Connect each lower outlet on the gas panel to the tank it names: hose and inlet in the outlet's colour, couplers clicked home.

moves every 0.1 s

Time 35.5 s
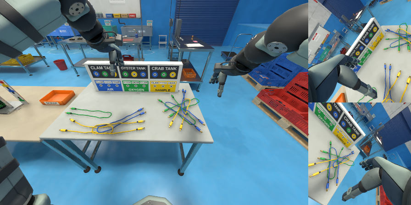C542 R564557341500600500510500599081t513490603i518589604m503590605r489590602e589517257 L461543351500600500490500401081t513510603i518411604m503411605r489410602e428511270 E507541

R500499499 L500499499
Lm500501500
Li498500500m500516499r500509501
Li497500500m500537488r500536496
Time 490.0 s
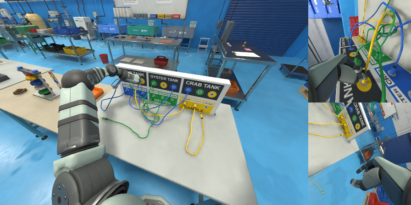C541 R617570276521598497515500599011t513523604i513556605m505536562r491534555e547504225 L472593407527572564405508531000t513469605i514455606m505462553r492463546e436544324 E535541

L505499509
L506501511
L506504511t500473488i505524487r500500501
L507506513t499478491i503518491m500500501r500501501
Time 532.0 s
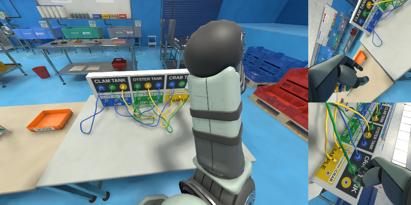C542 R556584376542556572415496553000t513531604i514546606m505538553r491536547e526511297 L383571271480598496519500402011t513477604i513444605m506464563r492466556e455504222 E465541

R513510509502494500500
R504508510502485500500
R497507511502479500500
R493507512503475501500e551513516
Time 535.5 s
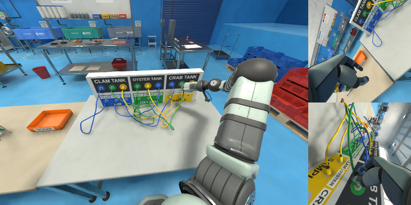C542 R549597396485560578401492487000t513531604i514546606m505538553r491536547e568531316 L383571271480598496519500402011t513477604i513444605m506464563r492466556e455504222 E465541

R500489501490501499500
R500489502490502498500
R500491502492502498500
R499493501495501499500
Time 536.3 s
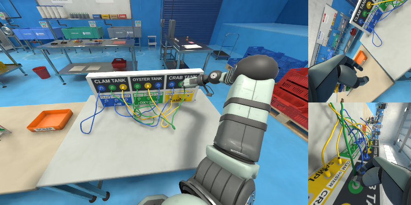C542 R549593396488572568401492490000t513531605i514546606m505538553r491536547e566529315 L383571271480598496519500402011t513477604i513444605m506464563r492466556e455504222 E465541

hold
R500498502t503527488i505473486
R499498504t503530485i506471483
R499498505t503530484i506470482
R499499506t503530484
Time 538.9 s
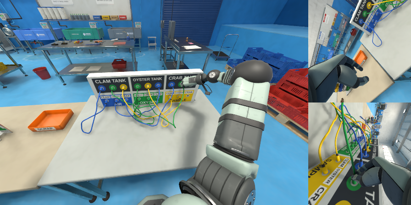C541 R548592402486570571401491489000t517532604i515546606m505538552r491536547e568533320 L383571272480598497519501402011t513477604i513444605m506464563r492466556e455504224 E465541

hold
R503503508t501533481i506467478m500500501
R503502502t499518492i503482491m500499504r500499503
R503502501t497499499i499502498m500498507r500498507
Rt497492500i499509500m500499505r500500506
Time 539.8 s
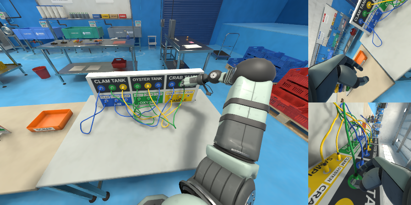C542 R549592400487569571401491491013t512522604i513558605m506536560r491534556e567531316 L383571271480598496519500402011t513477604i513444605m506464563r492466556e455504221 E465541

R496486496499502499500i500498500m500500502
R494480493497504499500t500501500
R487477487494506499500i500497500m500501501
R479477482492507499500
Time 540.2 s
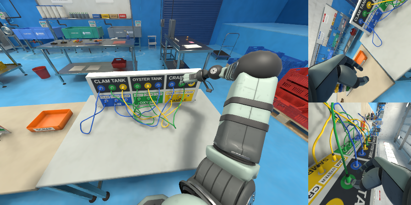C542 R547585398491572569400492496011t512522604i513557605m506536562r491533556e562524312 L383571271480598496519500402011t513477604i513444605m506464563r492466556e455504221 E465541

R470479475490509499500
R464483470489511499500e451471476
R459487466488512499500e446475474
R457490465487512500500e450480471
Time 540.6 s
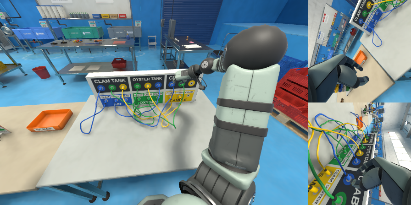C542 R533579386502582557401494512011t512523604i513556605m506537562r491533556e544512301 L383571271480598496519500402011t513477604i513444605m506464563r492466556e455504221 E465541

R457490464487512501500e451486470
R458490464487512501500e450492470
R459490465488511502500e456495468
R459490465488511502500
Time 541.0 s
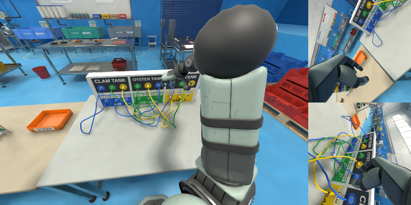C542 R516575370509591540405496530011t512523604i513556605m506537562r491533556e524507287 L383571271480598496519500402011t513477604i513444605m506464563r492466556e455504222 E465541

R460491466488511503500
R463491469489511503500
R470493474491509503500
R476495479493507502500
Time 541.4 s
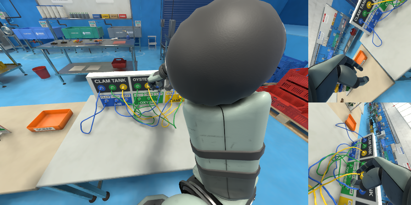C542 R500571357511597523411499545011t512523604i513556605m506537562r491533556e514507274 L383571271480598496519500402011t513477604i513444605m506464563r492466556e455504222 E465541

R485496486496504502500e498499488
R492497493498502501500
R498499497
R500500499499500500500
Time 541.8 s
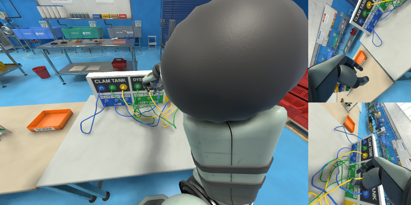C542 R495571353510598519413500549011t512523604i513556605m506537562r491533556e513507270 L383571271480598496519500402011t513477604i513444605m506464563r492466556e455504222 E465541

hold
hold
R501499499
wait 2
R502500499
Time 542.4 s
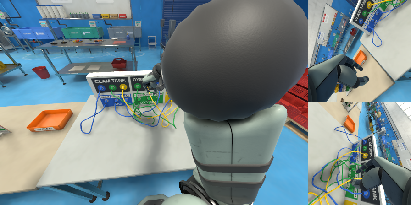C542 R495571353510598518412500548011t512523604i513556605m506537562r491533556e514506270 L383571271480598496519500402011t513477604i513444605m506464563r492466556e455504222 E465541

hold
hold
hold
Re504499500
Re510496499
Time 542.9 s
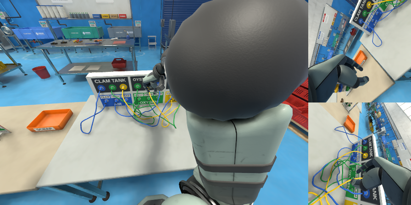C542 R496571353510598518412500548011t512523604i513556605m506537562r491533556e514506270 L383571271480598496519500402011t513477604i513444605m506464563r492466556e455504222 E465541

R501499500e515494499
Re511496500
hold
hold
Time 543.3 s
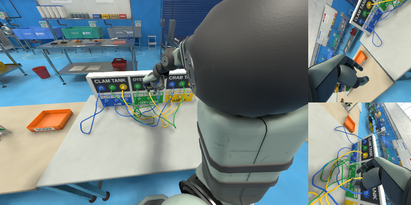C542 R496571353510598518413500548011t512523604i513556605m506537562r491533556e519505270 L383571271480598496519500402011t513477604i513444605m506464563r492466556e455504222 E465541

hold
B500498498
B498492492
B496484482
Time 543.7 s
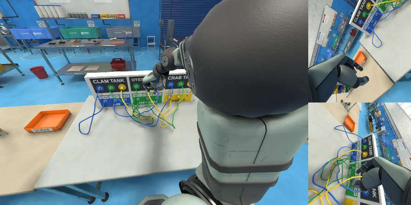C541 R496570353511598518413500548011t512523604i513556605m506537562r491533556e519505270 L383571271480598496519500402011t513477604i513444605m506464563r492466556e456504222 E465541

B494475473
R506500501 B492467464
B490459456
B487453448
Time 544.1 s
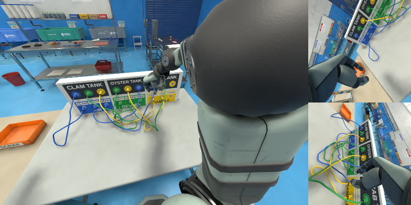C542 R496571353510598518413500548011t512523604i513556605m506537562r491533556e516505269 L384571271480598496519500402011t513477604i513444605m506464563r492466556e454504220 E465541

B485447442
B484442436
B483438432
B481435428
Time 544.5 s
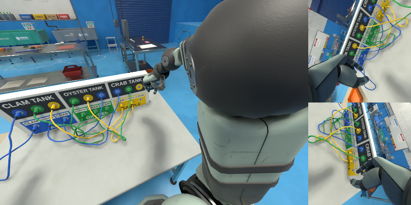C542 R496571353510598518413500548011t512523604i513556605m506537562r491533556e515504268 L383571271480598496519500402011t513477604i513444605m506464563r492466556e453504218 E465541

B480433426
B480432425
B481433426
B481434427
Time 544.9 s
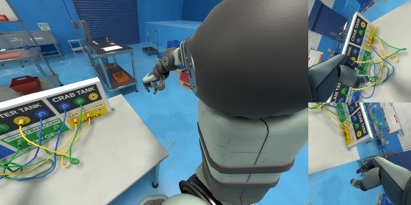C542 R496571352510598518412500548011t512523604i513556605m506537562r491533556e514504268 L383571271480598496519500402011t513477604i513444605m506464563r492466556e452504218 E465541

B482436429
B483440433
B484444438
B486449444
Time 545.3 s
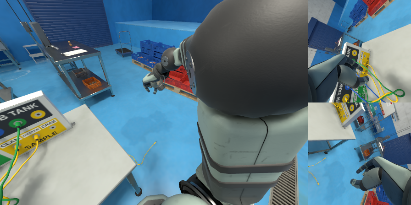C542 R496571353510598518412500548011t512523604i513556605m506537562r491533556e515504268 L383571271480598496519500402011t513477604i513444605m506464563r492466556e452504219 E465541

B488455451
B490462458
B493470467
B495478476
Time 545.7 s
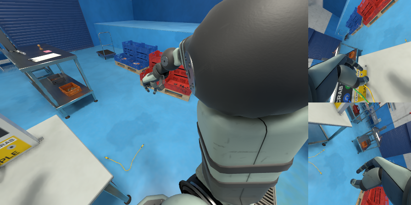C542 R495571353510598518412500548011t512523604i513556605m506537562r491533556e516505269 L383570271479598496519500402011t513477604i513444605m506464563r492466556e453504220 E465541

B497487486
B499495494
hold
hold
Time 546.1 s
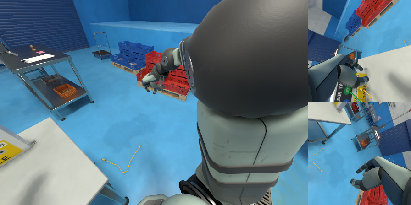C542 R495571353510598518412500548011t512523604i513556605m506537562r491533556e519505270 L383571271480598496519500402011t513477604i513444605m506464563r492466556e455504222 E465541

hold
hold
hold
hold
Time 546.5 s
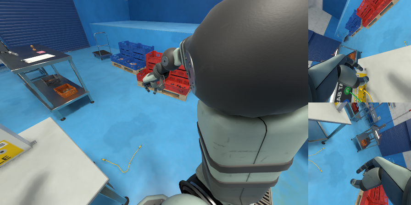C542 R496571353510598518412500548011t512523604i513556605m506537562r491533556e518505270 L383571271480598496519500402011t513477604i513444605m506464563r492466556e455504222 E465541

hold
R500500499
R500503500501499500500 L502500501
R499508502502497500500 L504500505
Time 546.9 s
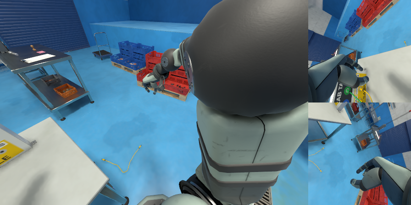C542 R496571353510598519412500547011t512523604i513556605m506537562r491533556e519505270 L383571272480598496519500402011t513477604i513444605m506464563r492466556e456504222 E465541

R497516505503494500500 L507501510500499500500
R495524508504491499500 L509501514500498500500
R493533510505487499500 L512502520500498500500
R491540512506485499500 L513503524500498500500
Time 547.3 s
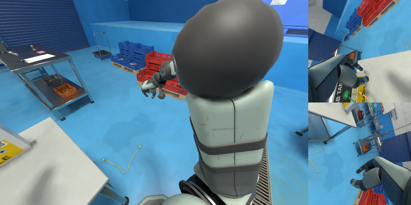C542 R493583357508596527406498533011t512523604i513556605m506537562r491533556e517506278 L387572279480598496522500402011t513477604i513444605m506464563r492466556e458505225 E465541

R490544514507484499500 L515503526500497501500
R490545515508483499500 L516503526500497500500e508503507
R490546515508482499500 L516503526500498500500e502500500
R490546514508482499500 L514502524500498500500e498499498
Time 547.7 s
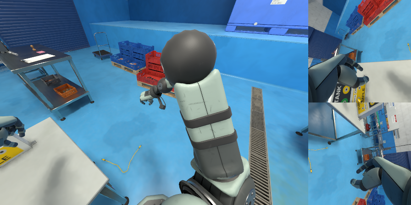C542 R488603364501592538400498508011t512523604i513556605m506537562r491533556e514514294 L394573290480598495525500403011t513477604i513444605m506464563r492466556e461506228 E465541

R490544513508483499500 L512502520500498500500e497500499
R490542513508484500500 L510502516500498500500e496500499
R493536511507487500500 L507501510e496499500
R494528508505490500500 L504500506e497499500
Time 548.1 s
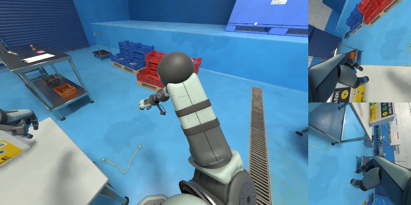C542 R484620370493588547401499487011t512523604i513556605m506537562r491533556e513526310 L397574297480598494527499404011t513477604i513444605m506464563r492466556e460506227 E465541

R496518505504493499500 Le497500501
R497511502503495499500 L501500499501500500500
R498504500
hold
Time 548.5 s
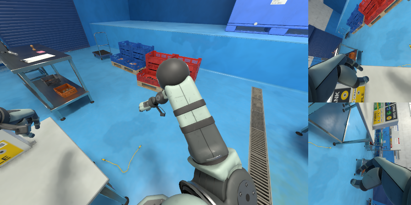C542 R483624372491586549402500481011t512523604i513556605m506537562r491533556e513531315 L398574298480598495528500404011t513477604i513444605m506464563r492466556e460506227 E465541

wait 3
L499500498
R499499499
hold
hold
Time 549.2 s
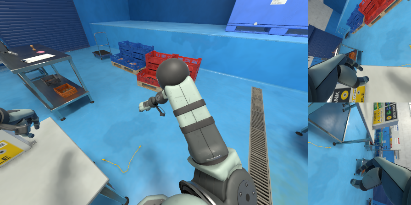C542 R482624372491587549402500481011t512523604i513556605m506537562r491533556e512531315 L397574298480598495528500404011t513477604i513444605m506464563r492466556e460506227 E465541

L500499499
hold
B501498501
B505492504
B511484509
R501501501 B517475515
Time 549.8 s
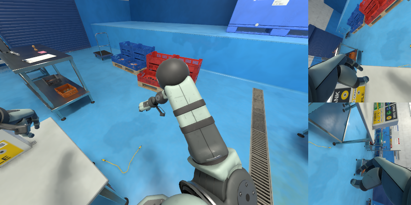C541 R482624372491586550402501481011t512523604i513556605m506537562r491533556e513531316 L397574298480598495528501404011t513477604i513444605m506464563r492466556e460506229 E465541

B522467519
B526460523
B530455526
L501499498 B534450529
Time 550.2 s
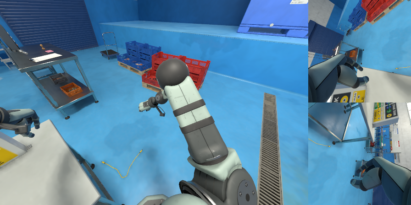C542 R482624372491586549402500481011t512523604i513556605m506537562r491533556e512531315 L397574298480598495528500404011t513477604i513444605m506464563r492466556e460506228 E465541

B537447530
B539444532
B540442534
B539443533
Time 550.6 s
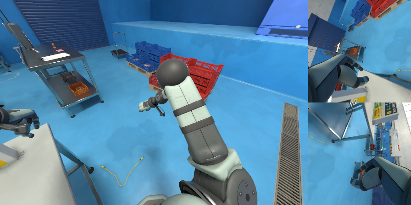C542 R482624372491587549402500481011t512523604i513556605m506537562r491533556e512531314 L397575298480598494528500404011t513477604i513444605m506464563r492466556e460506227 E465541

B538444532
B535447530
B533451529
B530457526
